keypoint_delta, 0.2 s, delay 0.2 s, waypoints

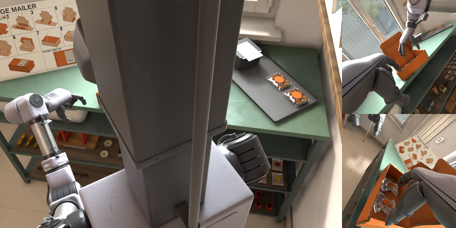R -157 966 962, -2 98 19, -87 -11 48, 94, tips 15 -8 124, 25 101 125, 5 101 125, -16 102 122, -39 97 106. L -365 942 833, 27 93 26, -52 37 -77, 45, tips 15 -5 125, 24 -87 126, 5 -43 74, -11 -40 66, -27 -37 60. Base. Camera 1866, -1 76 65, 100 2 0

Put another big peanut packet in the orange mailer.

R556489472453503442483501470t500500500i500500500m500500500r500500500l500502499 L501501500496501497501498504t500500500i500501500m500500499r500501500l500500500 B500500500
